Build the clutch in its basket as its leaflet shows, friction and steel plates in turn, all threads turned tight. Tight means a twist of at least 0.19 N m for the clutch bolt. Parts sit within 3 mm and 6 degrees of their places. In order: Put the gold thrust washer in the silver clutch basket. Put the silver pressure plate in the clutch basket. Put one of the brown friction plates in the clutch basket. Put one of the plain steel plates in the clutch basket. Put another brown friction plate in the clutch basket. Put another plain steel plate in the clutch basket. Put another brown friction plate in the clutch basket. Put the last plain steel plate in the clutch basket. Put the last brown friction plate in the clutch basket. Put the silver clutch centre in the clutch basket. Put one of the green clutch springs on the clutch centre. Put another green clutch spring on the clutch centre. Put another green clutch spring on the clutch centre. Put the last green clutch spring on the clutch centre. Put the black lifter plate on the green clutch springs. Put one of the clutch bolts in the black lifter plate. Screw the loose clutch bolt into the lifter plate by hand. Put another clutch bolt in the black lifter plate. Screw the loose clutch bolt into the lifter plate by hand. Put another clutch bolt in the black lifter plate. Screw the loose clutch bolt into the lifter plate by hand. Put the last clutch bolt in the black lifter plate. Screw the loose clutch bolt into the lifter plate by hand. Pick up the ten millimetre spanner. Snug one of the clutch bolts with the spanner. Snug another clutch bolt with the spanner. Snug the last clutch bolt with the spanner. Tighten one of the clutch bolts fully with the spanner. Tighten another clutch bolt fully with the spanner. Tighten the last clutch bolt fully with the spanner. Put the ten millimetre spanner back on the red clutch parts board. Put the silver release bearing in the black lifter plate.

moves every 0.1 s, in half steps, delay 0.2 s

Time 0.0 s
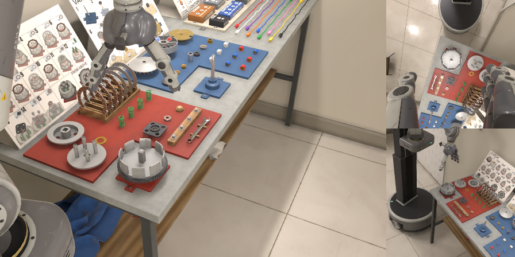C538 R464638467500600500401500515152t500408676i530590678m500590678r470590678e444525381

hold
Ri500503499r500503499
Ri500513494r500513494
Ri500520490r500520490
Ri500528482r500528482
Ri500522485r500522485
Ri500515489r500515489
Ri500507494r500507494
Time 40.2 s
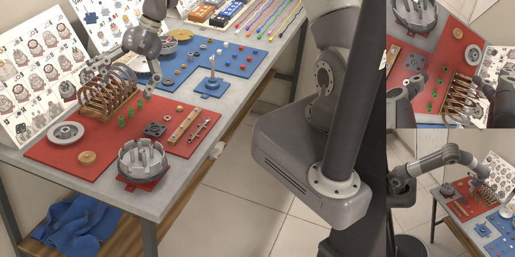C538 R449678528461588474408463512104t500435676i530615665m500563678r470623659e547558511

R484496567481510509500t500493500i500505496m500506500
R483498566481512509500t500496500i500505496m500503500
R482498563483510507500t500493500i500505496m500506500
R484502560484510508500t500497500i500503497m500503500
R483510552485508507500t500495500m500505500
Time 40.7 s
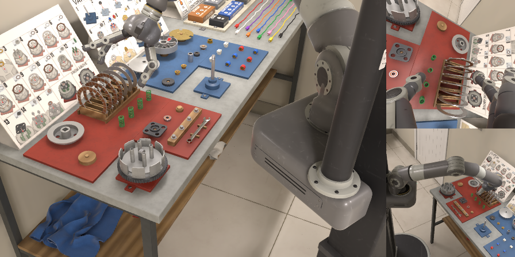C538 R444676547451579463413460529118t500428676i530621660m500570679r470623659e547575521

R484520540488506506500
R481532526492506504500t500496500i500501499
R484540516493504503500m500502499
R485548504496502502500
R487554498499502502500
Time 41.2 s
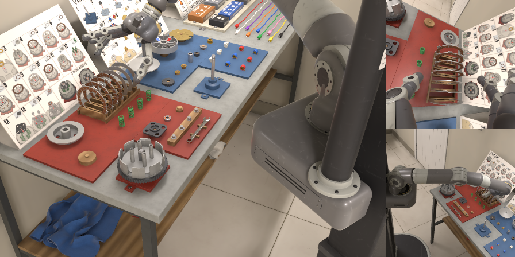C538 R439680559445571457417460540129t500423676i530624657m500575679r470623659e542593526

R488546496
R492532494
R495516497
hold
hold
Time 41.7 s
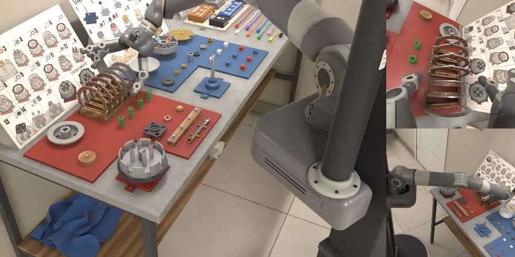C538 R435692559444570456418461541132t500421676i530624657m500577678r470623659e538604526

hold
R497504498
R490512493
R486516488
R485518487t500506500m500495500
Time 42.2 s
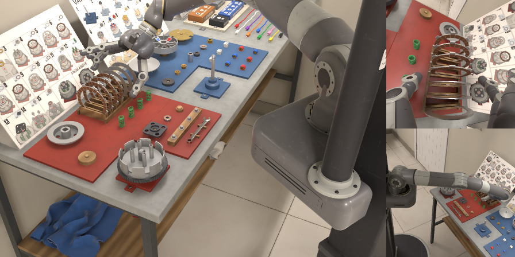C538 R435693559444570456418460542132t500421676i530624657m500577678r470623659e538604526

R486516488m500494500
R489514492501500498500m500494500
R493508495m500494500
Rm500494500
Rt500502500m500499500
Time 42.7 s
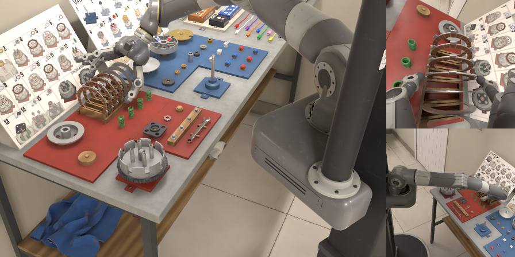C538 R431698556444570456418461541122t500426676i530624657m500572678r470623659e535607525

Rt500499500m500497501
Rt500504501i500498502m500491501r500500499
Rt500509501i500493506m500482501r500496503
R502498501t500513502m500479501r500492506
R502488501i500492506m500481501r500493506
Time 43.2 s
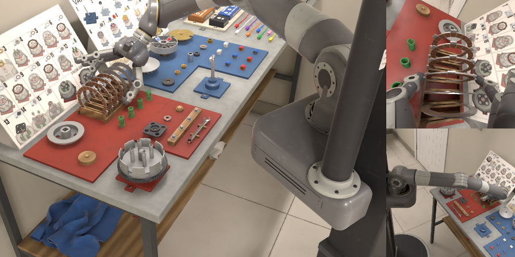C538 R431698556444571456418461541119t500426676i530624657m500568678r470623659e535607525

R500472500t500515501i500492506m500479500r500495503
R500446500i500492506r500498502
R501426498i500492505r500497502
R504418491502500497500t500513501i500492505r500493504
R506422477507502493500i500492505r500494503
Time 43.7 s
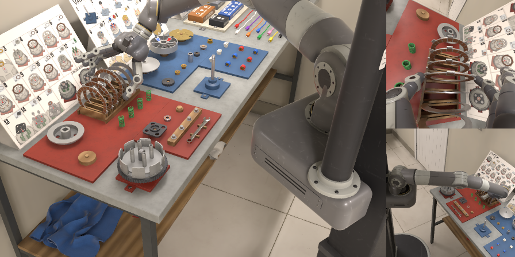C538 R431692556444571456418461541115t500427676i530613667m500566678r470610669e536602525

R511438464514502488500i500492505r500496502
R517456448518502481500i500493504r500495502
R522478435525504476500r500494503
R526492423530506472500
R527500414532506472500i500498501r500494503
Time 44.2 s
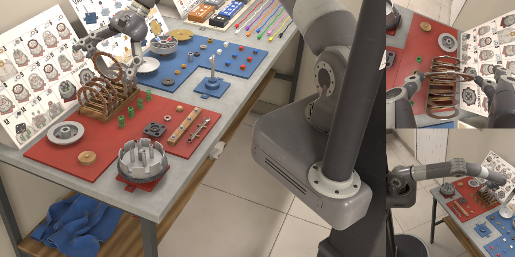C538 R434674548450579465415464540115t500427676i530601674m500566678r470603673e540577519

R528504412535506468500
R531506412536508467500e451420389
R529504410538508468500e456438393
R529506410536508469500e452454395
R528506409536508469500e450470398
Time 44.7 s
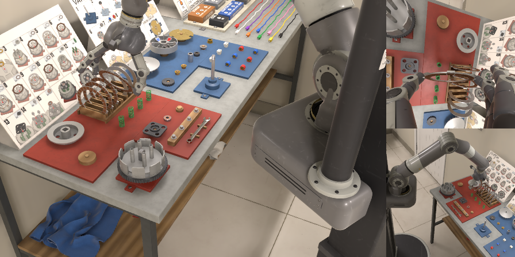C538 R442674526472596496410476537116t500427676i530598675m500566678r470595676e532548493

R526508408538508468500e448484407
R527508411538508468500e448500421
R526508415538506471500e447512430
R524508419537506472500e442520427
R526510415538508471500t500515502i500499500m500480501e433530418
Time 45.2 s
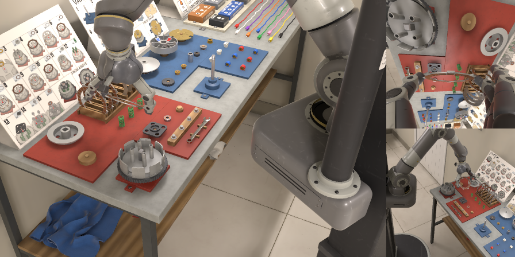C538 R452676502500595530408488538116t500427676i530598675m500566678r470595677e520541468

R525512413540508472500
R524516414539506473500
R524520421536506474500i500498501
R518530444527504480500
R512544466515502489500
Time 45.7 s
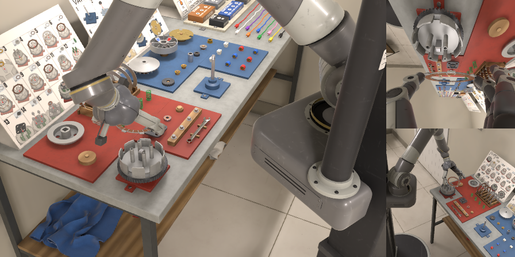C538 R460679479524576560409496541116t500428676i530597676m500567678r470595677e505548446

R506546485509502494500
R502536494
R500520497
R500506500
hold
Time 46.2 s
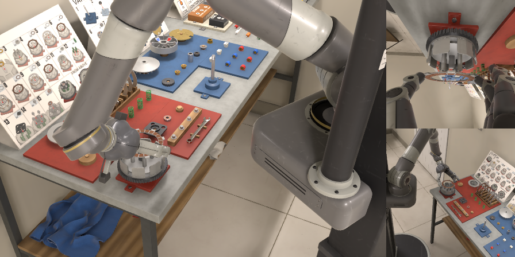C538 R463688471533564570410499543116t500428676i530595677m500567678r470595677e494562435

hold
hold
hold
R499510502499500502500
R499522502499498502500
R499528502499498502500
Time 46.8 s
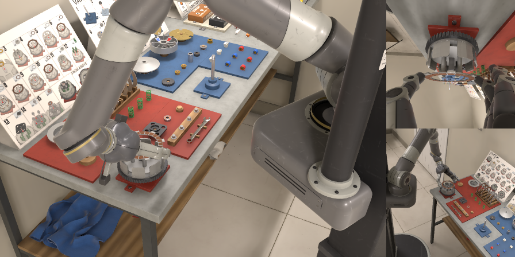C538 R463689471533564570410499543116t500428676i530595677m500567678r470595677e493562435

R499528502
R500526500
R500522500
R500518500
R500518500
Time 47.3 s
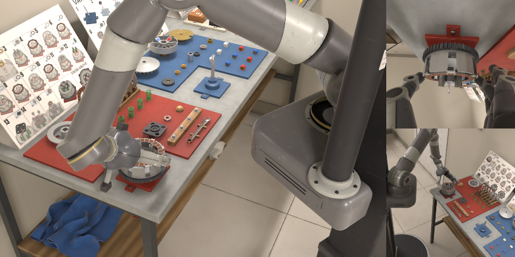C538 R463696471531565569410498543116t500428676i530595677m500567678r470595677e490567436

R500518500
R502516501t500510501m500484501
Rt500503501m500495501
R500502500t500499500m500501500
Rt500498500m500502500
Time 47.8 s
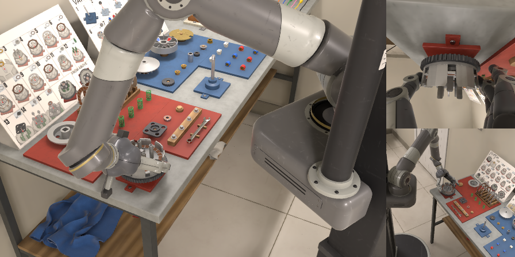C538 R463702471531565569410498543116t500428676i530595677m500567678r470595677e488571435

Rt500497500m500503500
hold
Rm500502500
Rt500498500i500515492m500506500r500515492
Rt500499500i500522487r500520488
Ri500522486r500521487
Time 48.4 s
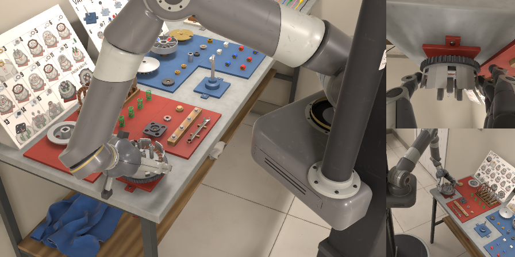C538 R463702471531565569409498542124t500423676i530595676m500571678r470595676e488571435

Rt500499500i500514490r500516489
Ri500510492r500511491
Rr500507494
R500498500i500504496
R500486500i500502498r500505496
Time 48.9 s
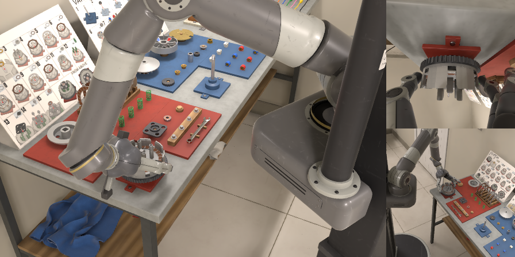C538 R463702471531565569409498542131t500421676i530621660m500576678r470621660e488571435

R502472501
R500450503499500502500
R500430507496500502500r500501499e533444516
R500428524492500504500e542438530
R496438547490498507500t500501500m500499500e547438541
